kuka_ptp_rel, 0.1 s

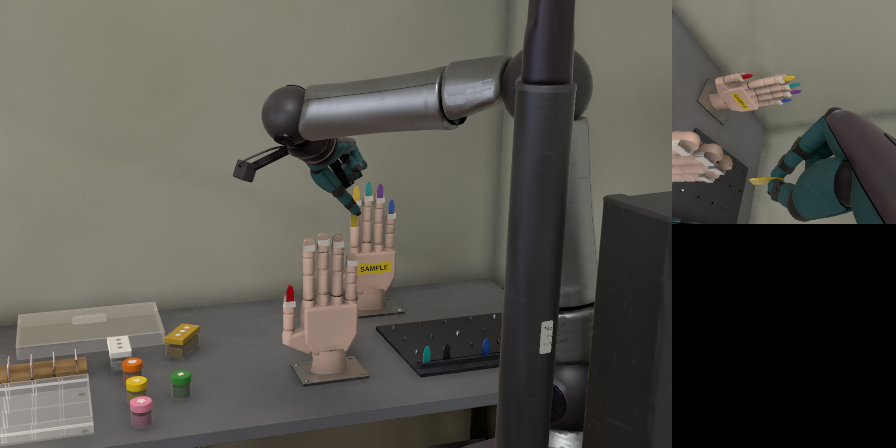R joints -26 8 8 92 -58 80 53, 493 74 278, -6 -57 -82, 94 -31 15, 0, tips 15 39 124, 17 52 125, 6 45 63, -10 43 56, -22 41 51. Torso joints 538. Camera -708 657 616, 88 -40 -27, -42 -91 1

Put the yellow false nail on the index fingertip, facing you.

PTP_REL {A1 -1.08, A2 1.70, A3 0.43, A4 -1.76, A5 -0.24, A6 1.26, A7 0.74}
